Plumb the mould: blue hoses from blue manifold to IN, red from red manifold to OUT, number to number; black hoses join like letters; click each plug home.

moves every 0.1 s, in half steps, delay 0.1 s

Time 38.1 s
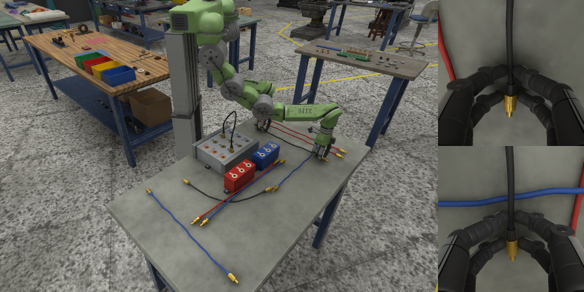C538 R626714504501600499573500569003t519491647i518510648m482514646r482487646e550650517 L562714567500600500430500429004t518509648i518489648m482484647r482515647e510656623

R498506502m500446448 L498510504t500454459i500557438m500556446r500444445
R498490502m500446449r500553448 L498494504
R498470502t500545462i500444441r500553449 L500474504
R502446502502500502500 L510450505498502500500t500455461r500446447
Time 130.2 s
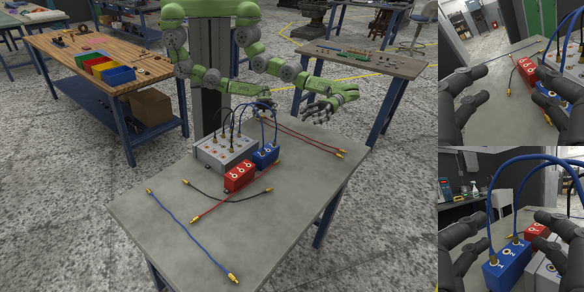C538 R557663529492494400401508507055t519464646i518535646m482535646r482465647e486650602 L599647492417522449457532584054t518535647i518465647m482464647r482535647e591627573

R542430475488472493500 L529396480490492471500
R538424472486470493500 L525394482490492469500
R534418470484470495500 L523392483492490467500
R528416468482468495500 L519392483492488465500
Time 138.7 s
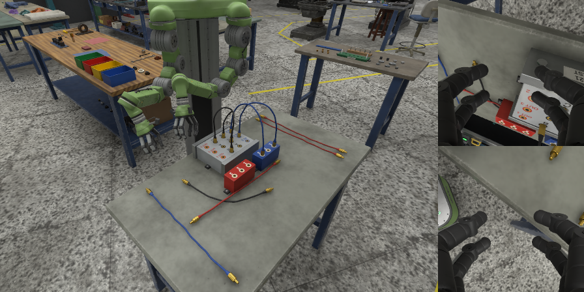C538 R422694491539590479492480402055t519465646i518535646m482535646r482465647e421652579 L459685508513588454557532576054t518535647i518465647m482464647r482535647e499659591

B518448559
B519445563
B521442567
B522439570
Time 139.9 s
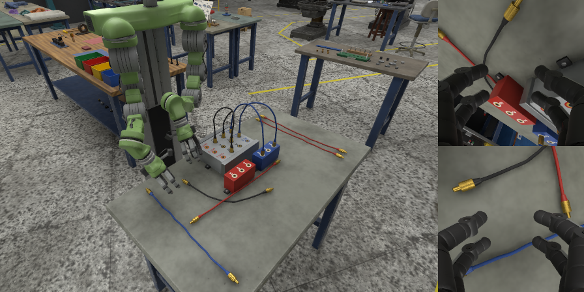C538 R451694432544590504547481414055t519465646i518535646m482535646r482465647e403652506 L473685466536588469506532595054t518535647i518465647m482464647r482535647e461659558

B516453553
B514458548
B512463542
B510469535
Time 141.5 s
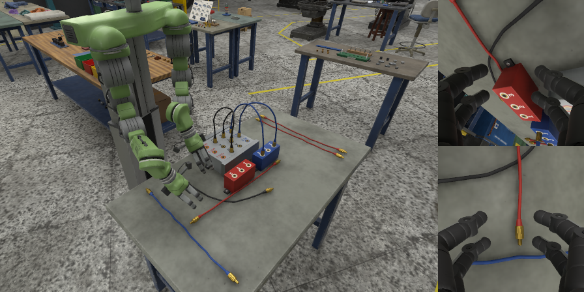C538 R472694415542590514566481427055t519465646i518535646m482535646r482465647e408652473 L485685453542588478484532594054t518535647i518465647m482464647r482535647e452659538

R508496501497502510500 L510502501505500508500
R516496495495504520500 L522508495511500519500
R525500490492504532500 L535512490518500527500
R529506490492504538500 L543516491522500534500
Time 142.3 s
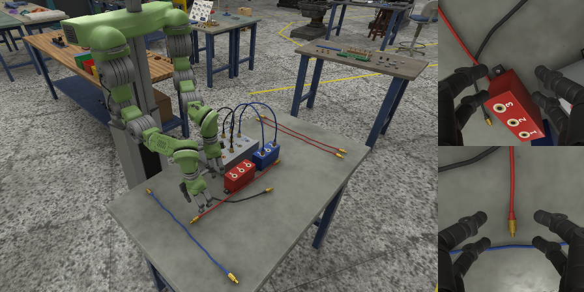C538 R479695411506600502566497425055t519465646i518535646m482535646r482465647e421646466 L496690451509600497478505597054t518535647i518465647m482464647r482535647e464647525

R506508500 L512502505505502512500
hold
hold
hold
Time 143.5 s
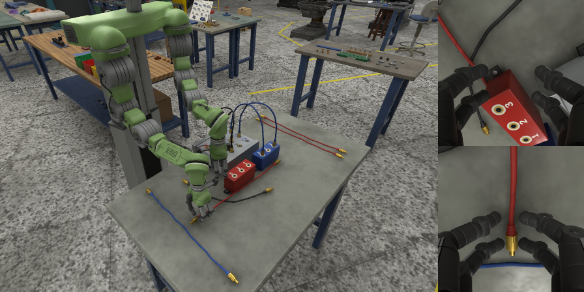C538 R480712411498600498567500426004t519488642i518508641m482510641r482490641e425652465 L498690452502600500479500598054t518535647i518465647m482464647r482535647e469643522

R500520504t500491504i500513506m500513506r500488506
Rm500512505r500488505
R498510504t500490504i500514506m500514506r500487505
Ri500507502m500507502r500493502
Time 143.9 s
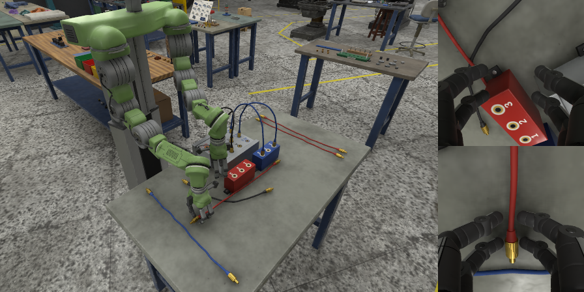C538 R480714411499600498567500426021t519481646i518518646m482521647r482480647e425653465 L498690452502600500479500598054t518535647i518465647m482464647r482535647e469643522

Rt500497501i500504501r500494501
Ri500504501
Rt500497501r500496501
hold
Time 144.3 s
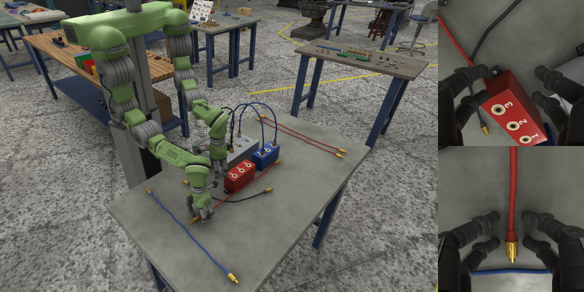C538 R480714411499600498567500426025t519480646i518520647m482523647r482477647e425653465 L498690452502600500479500598054t518535647i518465647m482464647r482535647e469643522

Rt500502500i500499500m500498500r500501500
Rt500505500i500495500m500494500r500505500
L500500502
Rt500505500i500495500m500494500r500506500
Rt500505500i500495500m500494500r500506500
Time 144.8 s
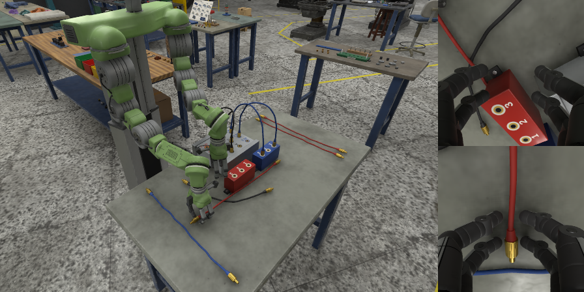C538 R480714411499600498567500426017t519484647i518517647m482519647r482481647e425653465 L498691452502600500479500598054t518535647i518465647m482464647r482535647e469643522

Rt500505500i500495500m500494500r500506500
Rt500505500i500495500m500494500r500506500
Rt500505500i500495500m500499499r500501499
Rt500505500i500495500m500499499r500500499
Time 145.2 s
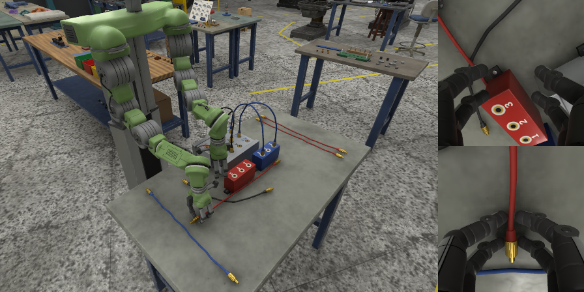C538 R480714411499600498567500426007t519489647i518512647m482515648r482484647e425653465 L498691452502600500479500598054t518535647i518465647m482464647r482535647e469643522

Rt500505500i500494500
Rt500506500
Rt500507499i500493499
Rt500512495i500484493m500485495r500514495
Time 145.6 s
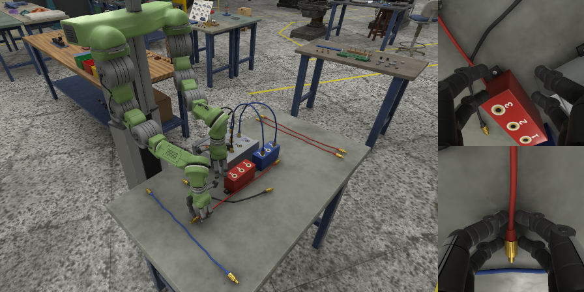C538 R480714411499600499568499426005t519491648i518511648m482516647r482483647e425652465 L498691452502600500479500598054t518535647i518465647m482464647r482535647e469643522

Rt500530481i500459472m500460476r500539477
Rt500543465i500445446m500446452r500554454
Rt500545459i500442438m500444444r500555446
R496504504t500545460m500445445
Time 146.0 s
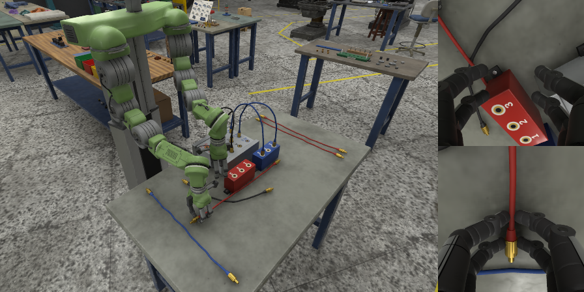C538 R480714411499600499567500426003t518493647i518512647m482513646r482487645e425652465 L498691452502600500479500598054t518535647i518465647m482464647r482535647e469643522

R494490504500500500500r500554448 L498500502
R488472501502500498500i500443440m500445446 L498502502
R466462498511502491500t500545462 L494504502
R436466496519506485500 L492504501
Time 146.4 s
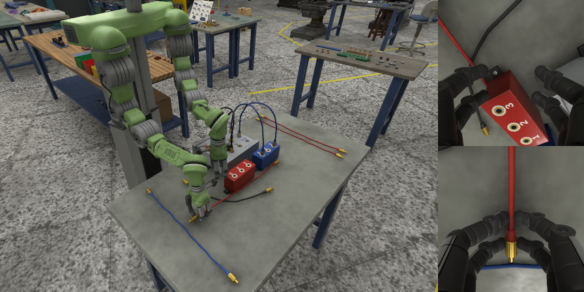C538 R477710411502600502567500426003t518492646i518511647m482513646r482487645e422651466 L498691451502600500479500598054t518535647i518465647m482464647r482535647e469643522

R408474494525510480500 L490504501
R392482495528510478500e444498502 L490504499
R386488497526512478500e445504506 L492506499
R386490499521512479500e451498511 L494506500e500502498
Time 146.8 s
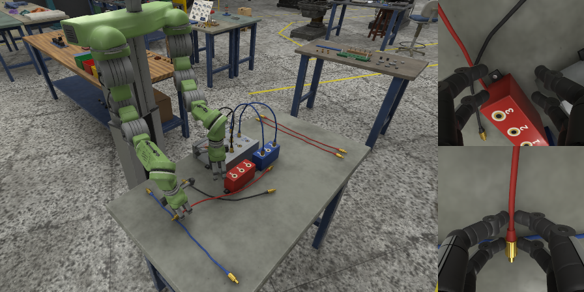C538 R460706410516597517563504422003t518492646i518511647m482513646r482487645e413651466 L496692451502600500479500598054t518535647i518465647m482464647r482535647e468644522

R385494504517514483500 L494504500e498506496
R385494508513514487500e475498508 L494504502e498504498
R387496513507516492500 L494504502
R389496517502518500500 L494504502
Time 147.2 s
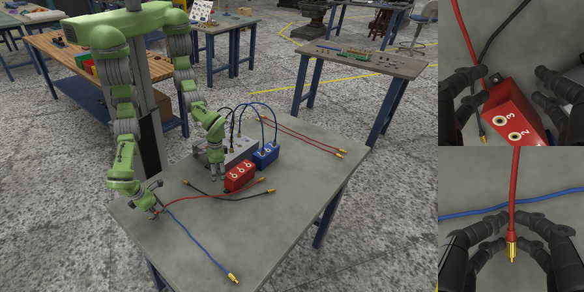C538 R436705410530592526555505417003t518492646i518511647m482513646r482487645e403650470 L495694450502600500479500598054t518535647i518465647m482464647r482535647e468645522

R388498523498520506500 L494506502
R390496527493520512500 L494506502
R394498533489522521500 L494504502
R397498535486524529500 L494504500
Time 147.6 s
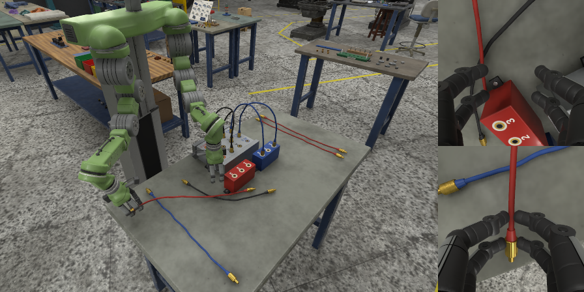C538 R414705414529594518542504409003t518492646i518511647m482513646r482487645e399650479 L494695450502600501479500598054t518535647i518465647m482464647r482535647e468645521

R401498540484522533500 L494504500500498500500
R403498540484520535500 L494504500
R412496534486516533500 L494504502
R422496527490512527500 L494504502
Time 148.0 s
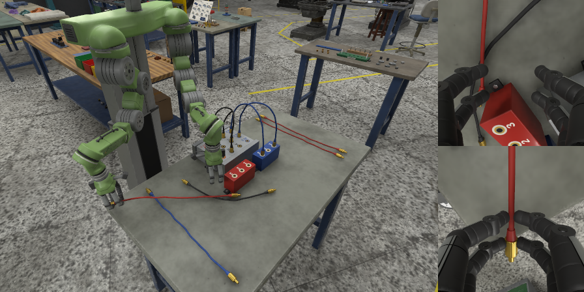C538 R393705421510599504527501404003t518492646i518511647m482513646r482487645e399653493 L493696449502600501478500597054t518535647i518465647m482464647r482535647e467645521

R437496520495508518500 L494504500
R449498515497504512500
R469498508 L498500502
hold
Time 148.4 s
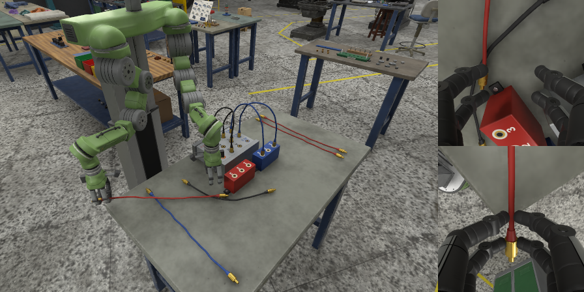C538 R380704425499600499522500402003t518492646i518511647m482513646r482487645e401655498 L492697449502600501478500598054t518535647i518465647m482464647r482535647e467646521

hold
hold
hold
R486498493 L484498493
R473498482 L471498484
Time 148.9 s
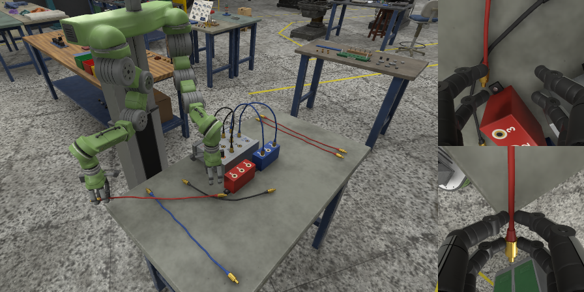C538 R380704425498600500522500402003t518492646i518511647m482513646r482487645e401655498 L492697449502600501478500598054t518535647i518465647m482464647r482535647e467646521

R458496473 L458498475500502500500
R448496467 L450498471500502502500
R437496458 L438498462
R431496451 L431498457
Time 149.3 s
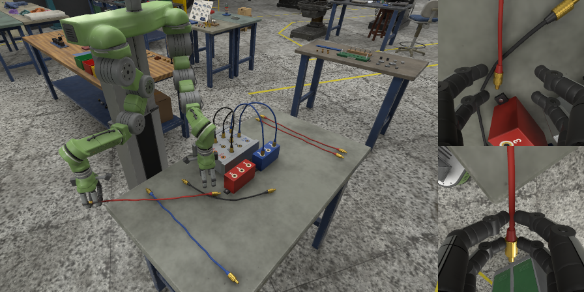C538 R372704419499600500522500402003t518492646i518511647m482513646r482487645e399656490 L485697444501600501479500598054t518535647i518465647m482464647r482535647e464644518

R435494456e468504436 L433498459498498500500
R442494462 L438498464498498498500
R454496471 L450498473
R465494478 L463494480
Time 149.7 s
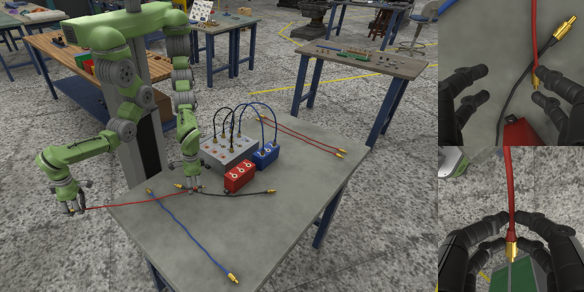C538 R358703408499600500522500402003t518492646i518511647m482513646r482487645e392656476 L470697434502600501478500597054t518535647i518465647m482464647r482535647e457639510

R481496489 L478498493
hold
hold
hold
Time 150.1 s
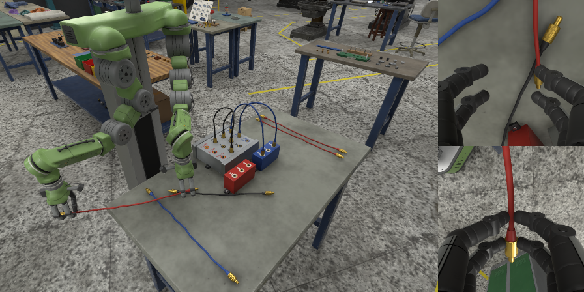C538 R355703406499600500522500402003t518492646i518511647m482513646r482487645e390655473 L466697432502600500478500597054t518535647i518465647m482464647r482535647e456638509

hold
R498498502500498500500
hold
hold
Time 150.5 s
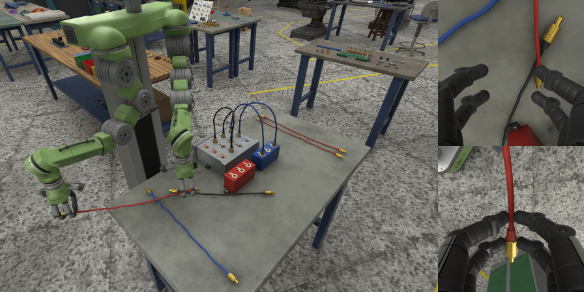C538 R355703406498600500523500403003t518492646i518511647m482513646r482487645e390656473 L466697432502600500478500597054t518535647i518465647m482464647r482535647e456638509

hold
hold
L511506519500496500500t500497500i500503500m500503500r500497500
L522514537500492500500t500491500i500508500m500509500r500492500
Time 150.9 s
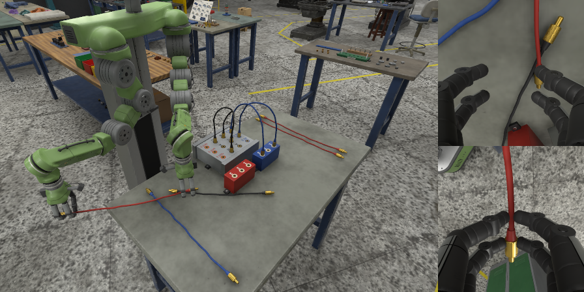C538 R354703406498600500523500403003t518492646i518511647m482513646r482487645e390655473 L466697432502600500478500597054t518535647i518465647m482464647r482535647e456639509

L532524556500490500500t500488500i500512500m500512500r500488500
L540530565500488500500t500487500i500512500m500513500r500488500
L540538565500486500500t500494500i500511500m500511500r500489500
L536542559500484500500t500494500i500505500m500506500r500495500
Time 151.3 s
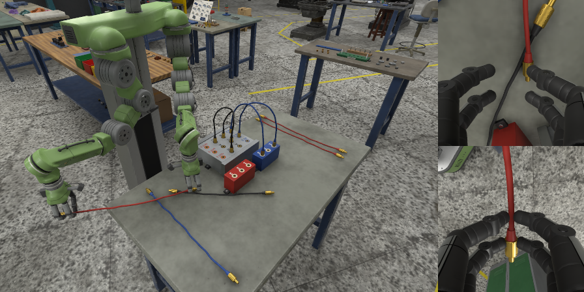C538 R354703406498600500523500403003t518492646i518511647m482513646r482487645e390655473 L472701441502600500471500596032t518524647i518475647m482475647r482525647e458645517

R500500502 L527540544500488498500t500499500m500502500
L520538531500492498500t500489496i500513495m500514495r500487495
L511536519t500498500i500502500m500502500r500498500
L505530512t500492498i500511497m500511496r500489497
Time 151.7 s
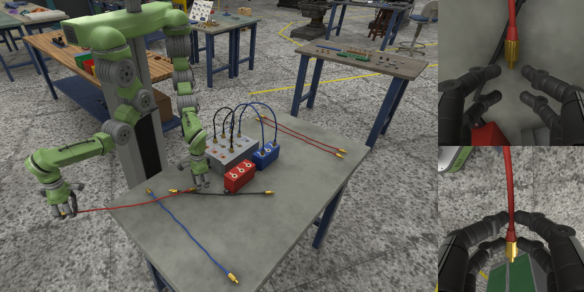C538 R355703406498600500523500403003t518492646i518511647m482513646r482487645e390656473 L478710451502600500463501593019t518518646i518482646m482483646r482518646e460652526

L492518501t500504502i500496502m500495502r500504502
L481506491500500500500t500503501
L461500481i500494502
L445500476t500504501
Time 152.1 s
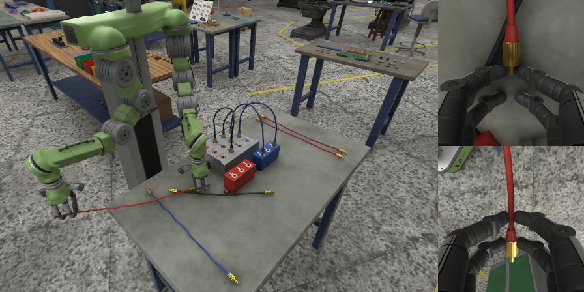C538 R355703406498600500523500403003t518492646i518511647m482513646r482487645e390656473 L477714450502600500462500593014t518515646i518485646m482485646r482515646e459653525

L436502474
L439502476
L455504485t500502501i500498501
L470506494
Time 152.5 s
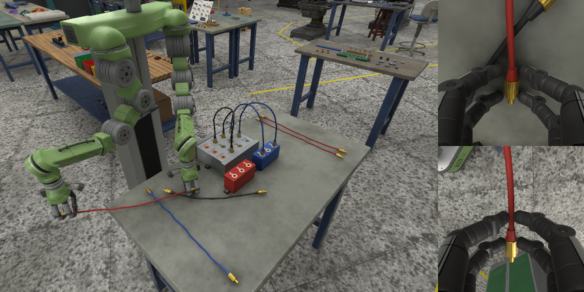C538 R355703406498600500523500403003t518492646i518511647m482513646r482487645e390656473 L466714445502600500462500593018t518517646i518483646m482483647r482517646e455651522

L484506499
hold
hold
Li500498501
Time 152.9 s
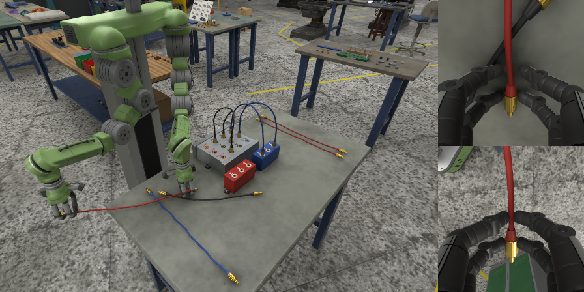C538 R355703406498600500523500403003t518492646i518511647m482513646r482487645e390656473 L463714444502600500462501593018t518517646i518483646m482483647r482517646e454650520

Lt500499501i500501501m500503500r500498501
Lt500496500i500504500m500505500r500496500
Lt500495500i500505500m500505500r500495500
Lt500495500i500506500m500501500r500499500
Lt500495500i500505500
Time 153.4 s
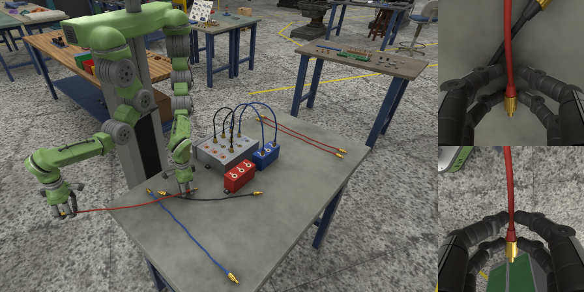C538 R354703406498600500523500403003t518492646i518511647m482513646r482487645e390656473 L462714443502600500463501593013t518515647i518486647m482485647r482516647e454650520

Lt500495500i500505500
Lt500495500i500505500
Lt500495500i500505500
Lt500494499i500506499
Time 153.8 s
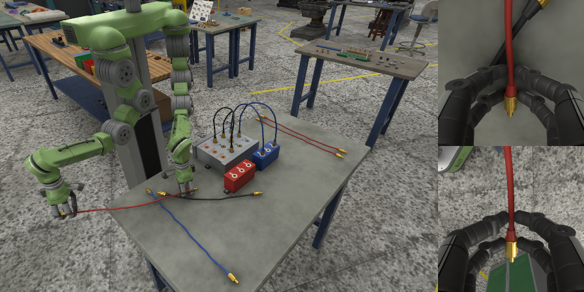C538 R354703406498600500523500403003t518492646i518511647m482513646r482487645e390656473 L462714443502600500462501593005t518510647i518489647m482484647r482516647e454650520

Lt500498499i500503499m500503499r500497499
Lt500480489i500529484m500529486r500471486
Lt501465475i500548461m500548464r500451464
L500504506t501456462i500556440m500556444r500443444
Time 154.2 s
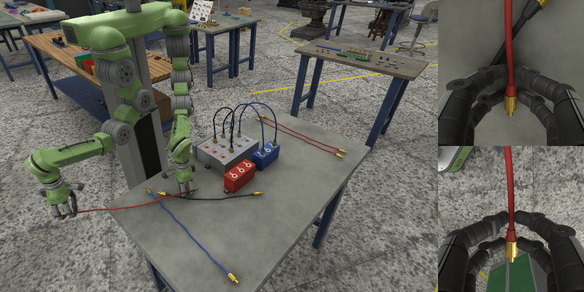C538 R354703406498600500523500403003t518492646i518511647m482513646r482487645e390656473 L462714443502600500462501593004t518509647i518490647m482486647r482515647e454650520

R502498502 L500492506
R510496505 L500476506i500556441m500555445r500445445
R531494512500500498500 L498468502500496502500t501458464i500556442m500555446r500445446
R557492518500500496500 L494472504497492508500r500445447
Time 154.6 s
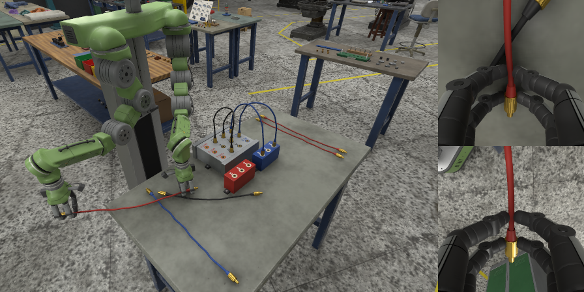C538 R356703406498600500523500403003t518492646i518511647m482513646r482487645e391655475 L462711444502600500462501593002t518507645i518490646m482487646r482513646e454649521

R583494519501496490500 L490476505493486516500e507504511
R599496517503494486500 L486476505488478523500e511514519
R603498515505492480500 L484476505484470531500
R604500511506490476500e509490511 L482478505480466537500
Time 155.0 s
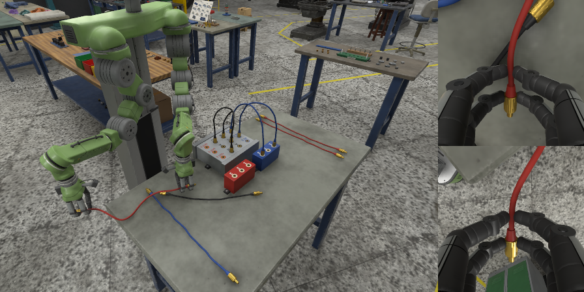C538 R371702409504600500525500403003t518492646i518511647m482513646r482487645e395654480 L460707444492600495453500588002t518507645i518490646m482487646r482513646e455651523

R602500509508490472500 L481480509473462538500
R600498509508488470500 L483482509469460540500
R598498510510488469500 L485484511465460540500
R596498510510486467500 L489486513461462538500
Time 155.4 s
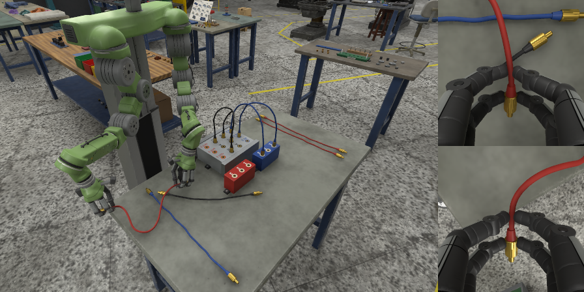C538 R393702411521598507532500405003t518492646i518511647m482513646r482487645e397651481 L456703444471592473432500573002t518507645i518490646m482487646r482513646e457657536

R596496510512486467500e501496482 L491486515460462533500
R595494512512486467500 L493486516456462531500
R595492512514484467500 L497486518454462527500
R597488514514484467500 L501486518452462523500
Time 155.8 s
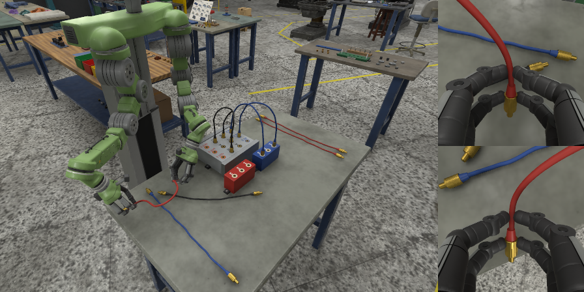C538 R414702413540590518541500409003t518492646i518511647m482513646r482487645e397649478 L454699446462570440414498552002t518507645i518490646m482487646r482513646e454668556

R597488518516484467500 L505488520453462519500
R597486520516484467500 L507488522453462515500
R599484523518484469500 L511488523455462511500
R597482524518484471500 L515488523458464505500
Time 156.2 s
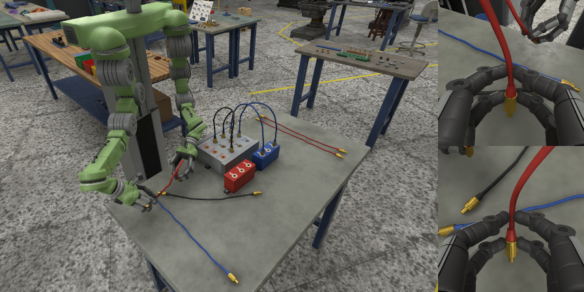C538 R437699418558573536552500415003t518492646i518511647m482513646r482487645e400646471 L455695449477537410403498524002t518507645i518490646m482487646r482513646e447673581

R596482526518484471500 L517486523462462501500
R596480528518484473500 L518486525466462500500
R596478532518484473500e524510474 L520486525468460498500
R594476532518486475500e526512476 L524482528472460496500e507490516
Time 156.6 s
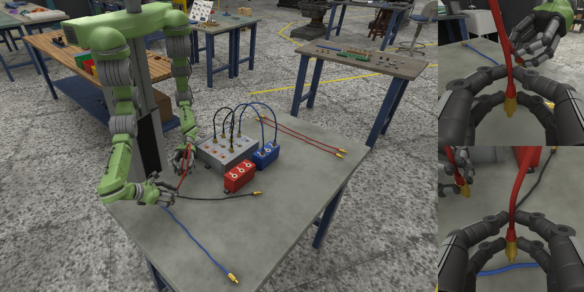C538 R455695423564558550561501421003t518492646i518511647m482513646r482487645e403645467 L459691453499515401400499501002t518507645i518490646m482487646r482513646e445674590

R594476534518486477500 L524478528474458494500
R594476536517488479500 L528482530480454493500
R594474538517488479500 L530476530484452493500
R592472540517488479500 L532476532488450493500
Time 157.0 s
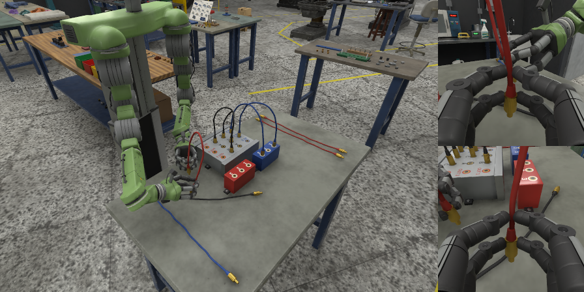C538 R477689432566538565570501429003t518492646i518511647m482513646r482487645e411647460 L467687459533496406406501467002t518507645i518490646m482487646r482513646e449671593

R591470542517488481500 L534476532492448495500
R591472542517490483500 L536474532494446496500
R591472544515492485500 L538474535496442498500
R589472546515492485500 L540474537498440500500
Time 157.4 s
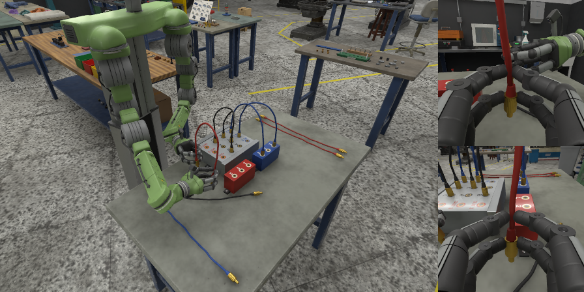C538 R494684440563522574576501435003t518492646i518511647m482513646r482487645e417647457 L474683466561491421421501439002t518507645i518490646m482487646r482513646e451672589

R587472546515492485500 L540474539502436502500
R585474546513494487500 L542476539504434504500
R583480548511494489500 L544478539501434508500
R579486549511496491500 L548484537501436510500
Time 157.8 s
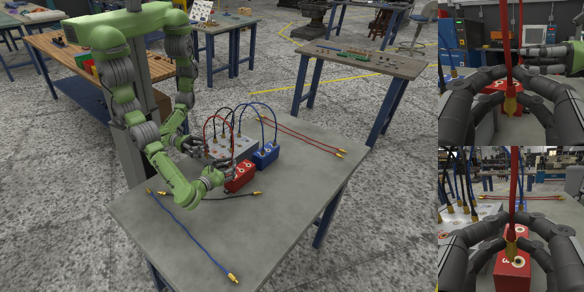C538 R514678451560507580580500440003t518492646i518510647m482513646r482487645e430647455 L485678476591494459459501409002t518507645i518490646m482487646r482513646e448672573

R571498551506498494500 L554496530501446510500
R561512552504500496500 L559508518499460508500
R547518549 L557514510500478504500
R533520542 L550516503
